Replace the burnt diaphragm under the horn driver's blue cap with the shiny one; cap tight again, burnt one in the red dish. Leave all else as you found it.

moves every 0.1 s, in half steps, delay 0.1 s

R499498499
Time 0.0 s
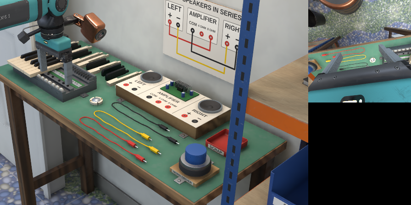C530 R431669579500600500428500569110

E509503
E530512
E562525
E596539
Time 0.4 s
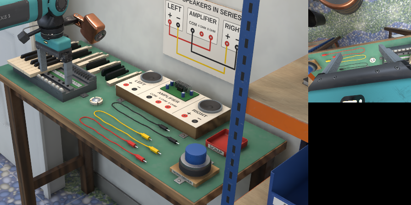C530 R431669579500600500428500569110

E624551
E642558
E649560
E642558
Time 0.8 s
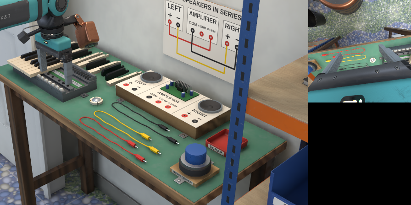C530 R431669579500600500428500569110

E624550
E595539
E559524
hold
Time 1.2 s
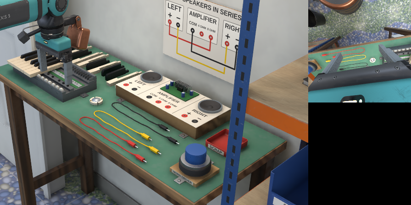C530 R431669579500600500428500569110

hold
hold
hold
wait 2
R518502493510508490474
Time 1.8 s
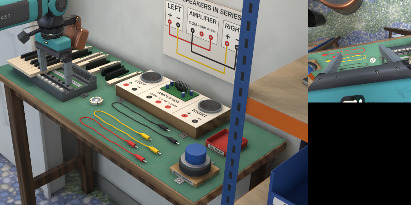C530 R431669579500600500428500569110

R543506487522516479500
R582512475541530462500
R612516467558540451500
R635516459573546444500
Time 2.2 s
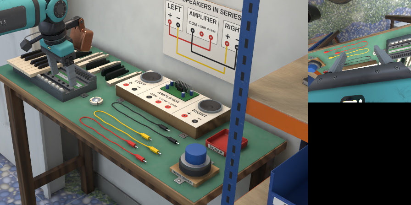C530 R440671577514598513436498577084

R644516455579548444500
R647514448573548453500
R646516443563546465500
R643518435546544481500
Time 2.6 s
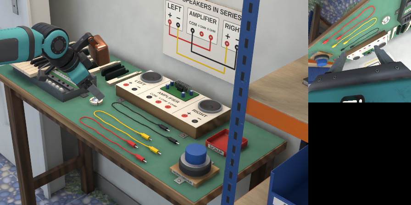C530 R464674570547577543456478587084

R641522431532544493500
R636524427518542509500
R630528425507540522500
R623528424498538537500
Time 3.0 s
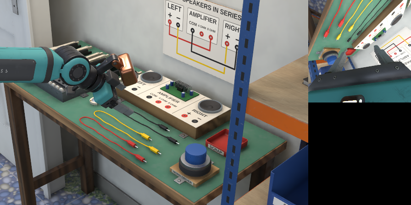C530 R487678559559568543478463590084

R615530426492536547500
R610530426487536557500
R606530425481536563500
R603528424476536567500
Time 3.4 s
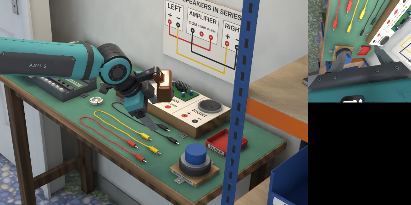C530 R509684545542587526511466593084

R600526425474536566500
R592522430474534561500
R579518440475532551500
R560512453479524537500
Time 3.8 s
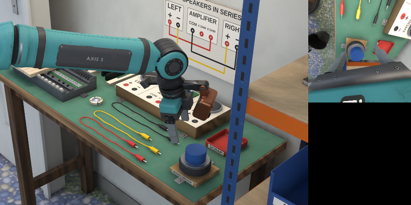C530 R523688535515598510536485592084

R541508468483518527500
R520502482
hold
hold
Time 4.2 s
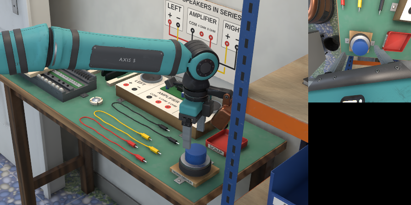C530 R530690529500600500546500589084

hold
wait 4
R496494500
hold
hold
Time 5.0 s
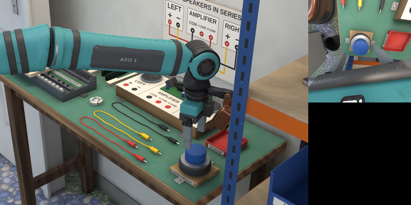C530 R530690529500600500546500589084

hold
hold
R502510499
R505524497
R508538498
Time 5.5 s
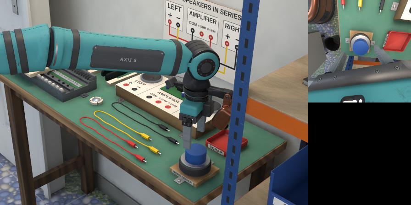C530 R531691529500600500546500589084

R505544497
R504548498
R502546499
R500538500
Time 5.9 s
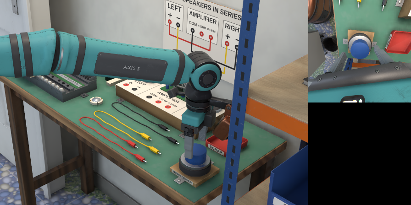C530 R532698529500600500546500589084

R497528499
R496514500
R497504499
hold
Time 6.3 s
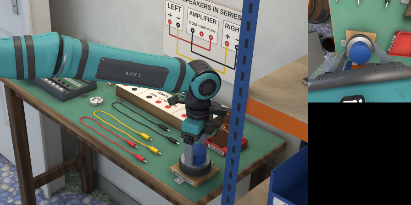C530 R532703529500600500546500589084

R497498499500500500460
R498498501500500500460
R498498501500500500460
R497496499500500500460
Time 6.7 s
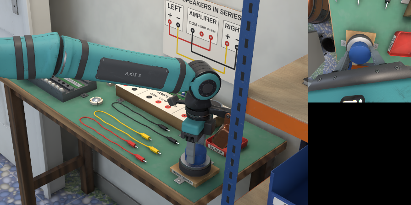C530 R532703529500600500546500589057

R497496499500500500490
R497496499500500500490
R497496499500500500490
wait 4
R497496499500490500500
R497496499500480500500
R497496499500462500500
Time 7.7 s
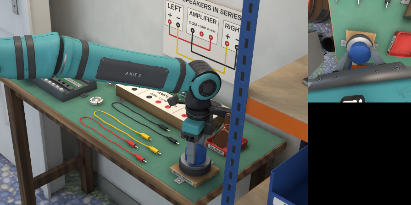C530 R532703529500600500544500590057

R497496499500446500500
R497496499500426500500
R497496499500408500500
R498496498500388500500
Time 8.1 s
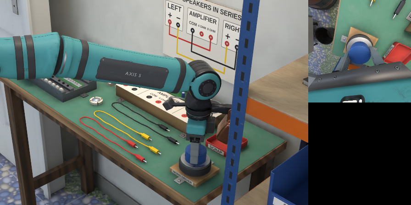C530 R532703529500600500506500600057

R498496500500374500500
R498496500500366500500
R498496499500362500500
R498496499500362500500
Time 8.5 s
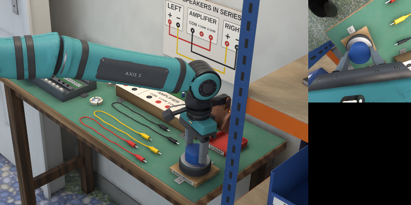C530 R532703529500600500443500582057

R498496499500362500500
R499496498500362500500
R498496501500360500500
R498496501500360500500
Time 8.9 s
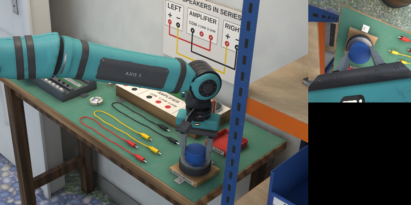C530 R532703529500600500400500505057

R498496500500360500500
R498496500500362500500
R498496499500362500500
R497496501500362500500
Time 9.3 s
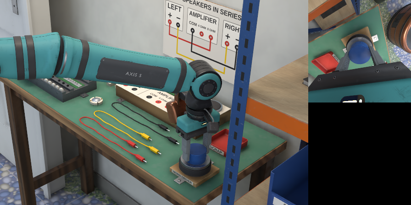C530 R532703529500600500422500438057

R497496500500364500500
R498496501500380500500
R498496501500404500500
R498496500500440500500
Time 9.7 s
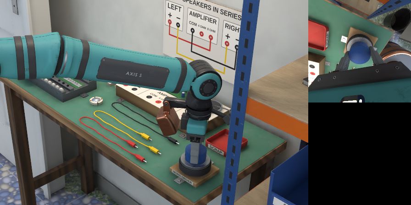C530 R532703529500600500492500400057

hold
hold
hold
hold
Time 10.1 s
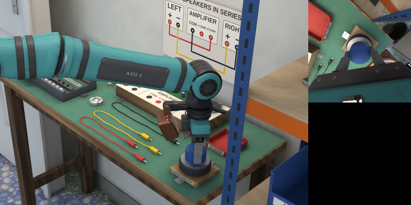C530 R532703529500600500505500400057

R498498500500506500512
R498498500500518500500
R498498500500544500500
R496496500500574500500
R496496500500604500500
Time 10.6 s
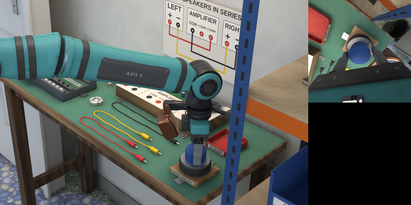C530 R532703529500600500490500401069

R496496501500624500500
R498498501500634500500
R497498499500638500500
R497498500500640500500
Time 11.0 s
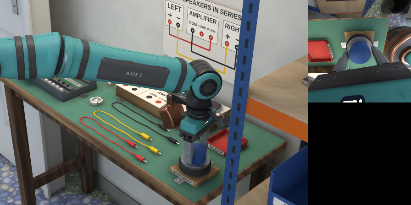C530 R532703529499600500434500425069

R496496499500640500500
R498496499501640498500
R498496500500640498500
R498496500500640498500
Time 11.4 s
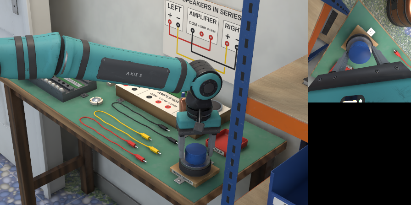C530 R532703529499600500400499497069

R496496501500642500500
R497498499500642500500
R497498499500640500500
R497498500500640500500
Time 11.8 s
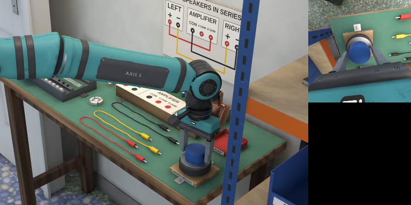C530 R532703529500600500438500579069

R497496501500640500500
R497496501498640499500
R498496500498640500500
R498498500498640500500
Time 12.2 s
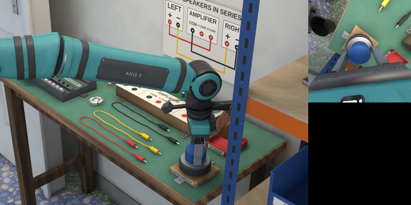C530 R532703529500600500506500600069

R498498501500640500500
R497498499500640500500
R497496500500640500500
R497496500500642500500
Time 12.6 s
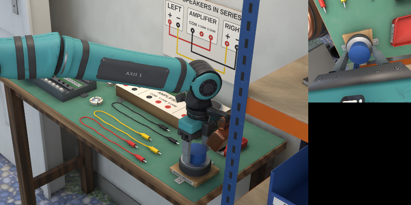C530 R532703529500600500583500555069

R497496501500642500500
R498498499500640500500
R498498500500638500500
R498498500500628500500
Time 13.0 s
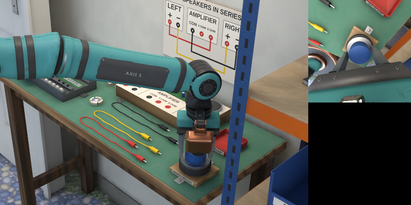C530 R532703529500600500597500475069

R498496501500614500500
R497496499500590500500
R497496500500564500460
R497498500500536500460
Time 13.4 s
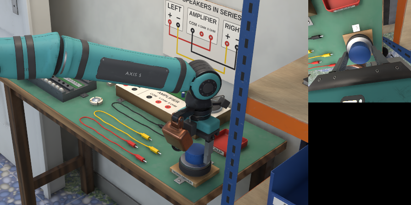C530 R532703529500600500563500422069

R497498500500516500460
R497498501500504500490
R497498501500500500490
R497498501500500500490
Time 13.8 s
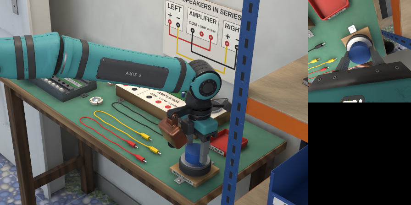C530 R532703529500600500554500416056

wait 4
R497498501500478500500
R497498501500450500500
R497498501500414500500
R497496500500386500500
R497496500500370500500
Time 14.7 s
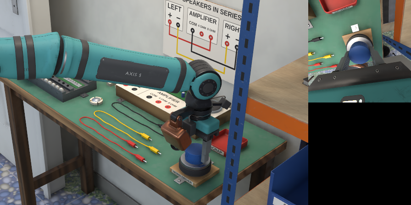C530 R532703529500600500572500431056

R497496499500364500500
R497496499500362500500
R498498500500360500500
R498498500500360500500
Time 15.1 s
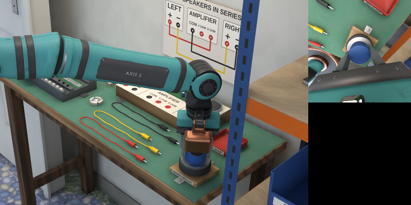C530 R532703529500600500600500502056

R498498500500360500500
R497498501500362500500
R497498500500362500500
R497498500500362500500
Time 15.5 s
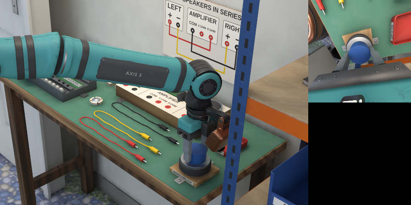C530 R532703529500600500559500581056

R497498499500360500500
R498498501500360500500
R498498500500360500500
R498498500500362500500
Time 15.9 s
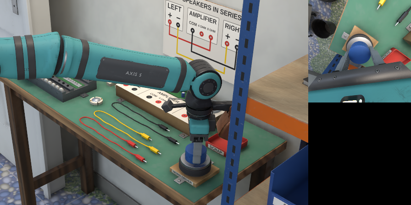C530 R532703529500600500491500600056

R498498499500362500500
R497498501500362500500
R497498500500360500500
R497498500500360500500
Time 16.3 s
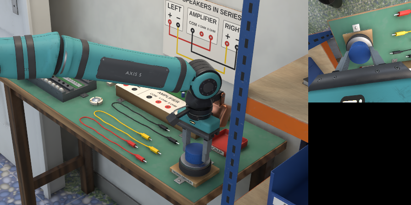C530 R532703529500600500415500553056

R497498499500360500500
R498498501500360500500
R498498500500362500500
R498498500500362500500
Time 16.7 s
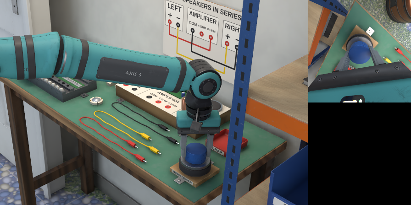C530 R532703529500600500401500484056

R498498499500362500500
R497498501500360500500
R497498500500364500500
R497498499500380500500
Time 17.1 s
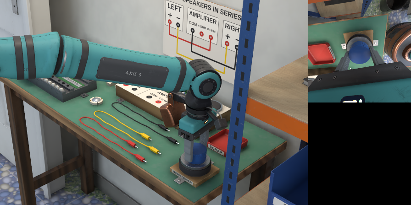C530 R532703529500600500444500417056

R498498501500406500500
R498498500500440500500
hold
hold
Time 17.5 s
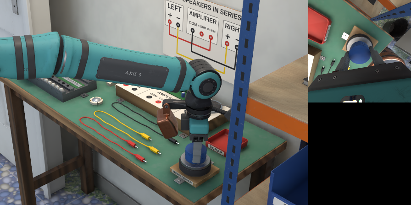C530 R532703529500600500501500400056

hold
hold
R498498500500508500512
R498498500500518500500
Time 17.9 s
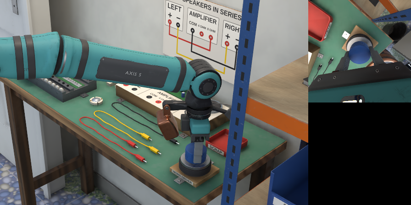C530 R532703529500600500505500400056

R498498500500544500500
R496496500500572500500
R496496500500602500500
R498496500500624500500
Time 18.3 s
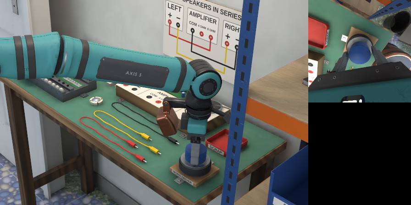C530 R532703529500600500476500403068

R497498499500636500500
R497498499500640500500
R497496500502640499500
R497496500501640498500
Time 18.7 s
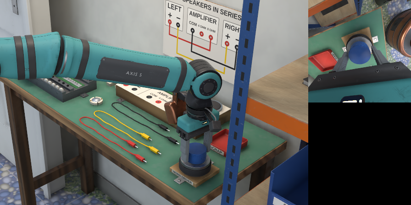C530 R532703529500600500410500457068

R498496499501640498500
R498498500500640500500
R498498500500640500500
R498498500500640500500
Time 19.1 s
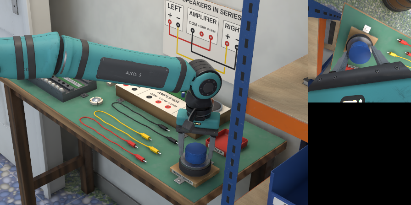C530 R532703529500600500407500538068

R497496499500640500500
R497496499500640500500
R497496500499640499500
R497496501498642499500
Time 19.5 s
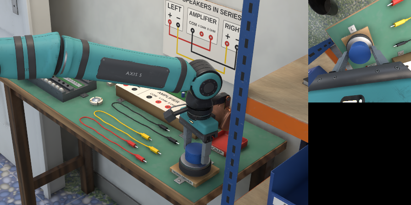C530 R532703529500600500455500590068

R497496501498642499500
R498498500500640500500
R498498500500640500500
R498498501500640500500
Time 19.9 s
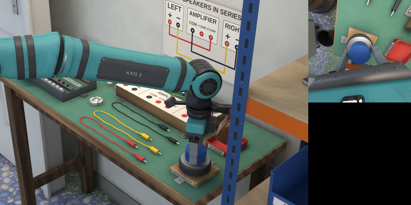C530 R532703529500600500536500593068

R497496499499640498500
R497496500499640498500
R497496500500640500500
R497498501500640500500
